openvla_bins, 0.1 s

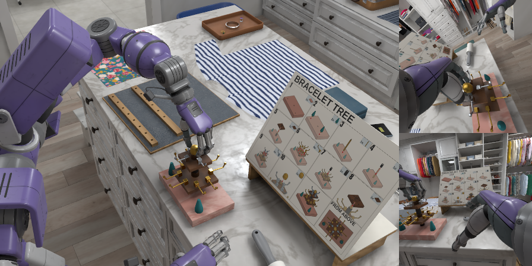R -3 267 1024, 8 0 100, 88 -47 -8, 96, tips 15 -12 123, 21 106 124, 4 106 125, -13 107 122. L -13 41 1221, 0 76 65, -71 -46 54, 30, tips 14 -24 124, 23 -69 125, 6 -70 126, -10 -40 66. Base. Camera 1904, 0 -77 -64

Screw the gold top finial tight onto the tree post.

128 128 128 128 128 128 255 128 128 128 128 128 128 128 128 128 128 128 128 128 128 128 128 100 105 80 128 128 128 128 128 128 128 128 128 128 128 128 128 128 128
